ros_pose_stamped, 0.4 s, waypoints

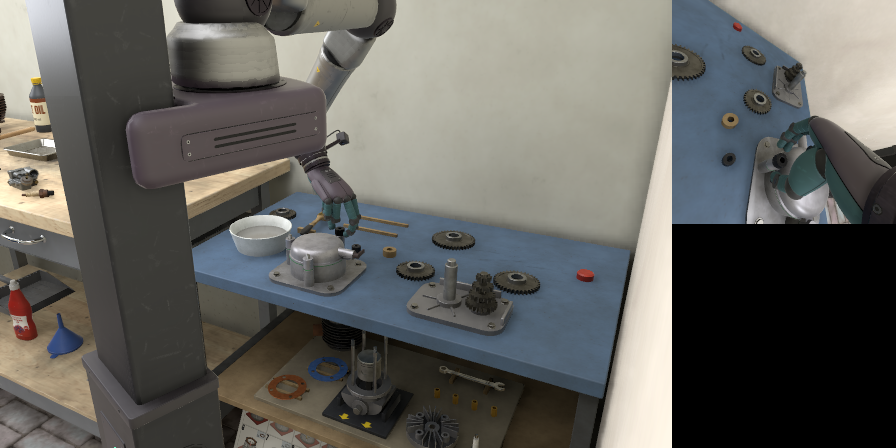R 444 237 86, 1 0 -100, 0 -100 0, 36, tips 14 21 124, 24 72 125, 10 73 124, -10 41 60, -22 40 53. Base. Camera -314 -639 572, 60 70 -38, 76 -65 -1
pose: {position: {x: 0.4443, y: 0.2370, z: 0.0856}, orientation: {x: -1.000, y: 0.002, z: -0.003, w: 0.001}}
gripper: {position: 0.0362}
thumb: {thumb_x: 0.0139, thumb_y: 0.0209, thumb_z: 0.1237}
index: {index_x: 0.0243, index_y: 0.0716, index_z: 0.1249}
middle: {middle_x: 0.0098, middle_y: 0.0727, middle_z: 0.1245}
ring: {ring_x: -0.0100, ring_y: 0.0409, ring_z: 0.0600}
little: {little_x: -0.0218, little_y: 0.0404, little_z: 0.0534}
base: {forward: 0.0000, left: 0.0000, turn_left: 0.000}

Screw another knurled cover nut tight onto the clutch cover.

pose: {position: {x: 0.4440, y: 0.2372, z: 0.0856}, orientation: {x: -1.000, y: 0.002, z: -0.003, w: 0.001}}
gripper: {position: 0.0349}
thumb: {thumb_x: 0.0144, thumb_y: 0.0223, thumb_z: 0.1247}
index: {index_x: 0.0243, index_y: 0.0716, index_z: 0.1248}
middle: {middle_x: 0.0068, middle_y: 0.0714, middle_z: 0.1255}
ring: {ring_x: -0.0100, ring_y: 0.0410, ring_z: 0.0640}
little: {little_x: -0.0214, little_y: 0.0396, little_z: 0.0582}
base: {forward: -0.0002, left: 0.0005, turn_left: 0.000}
